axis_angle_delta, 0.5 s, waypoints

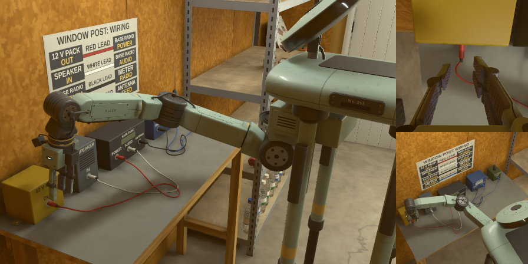R 642 510 945, 16 4 -99, 19 -98 -1, 38. Base. Camera -190 1105 1531, 50 -77 -39, -83 -55 3

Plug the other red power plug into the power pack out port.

position: -2.9 -4.6 4.4; rotation: 0.30 -0.71 0.64 35.3; gripper: 7.2
base: 0.0 0.0 0.0
